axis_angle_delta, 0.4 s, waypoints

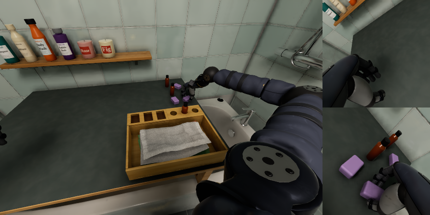R 493 -566 20, 2 -1 -100, 99 -12 2, 29, tips 15 24 124, 24 68 126, 7 69 125, -9 40 59, -21 39 54. L 502 163 192, 0 1 -100, -97 23 1, 26, tips 14 -26 124, 21 -68 125, 4 -68 125, -13 -68 122, -28 -70 109. Base. Head -39 40. Camera 116 -54 461, 59 -48 -64, -63 -78 0

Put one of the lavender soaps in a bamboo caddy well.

right position: 0.0 0.0 0.7; gripper: 1.5; thumb: 0.2 1.5 -0.4; index: -0.1 -0.8 -0.2; middle: 0.0 -0.6 -0.2; ring: -0.1 0.1 -0.2; little: 0.0 0.2 -0.2
left position: 0.0 0.0 0.0; gripper: 2.7; thumb: 0.0 0.0 0.0; index: 0.0 0.1 0.0; middle: 0.0 0.1 0.0; ring: 0.0 0.1 0.0; little: 0.0 0.1 0.0
base: 0.0 0.0 0.0
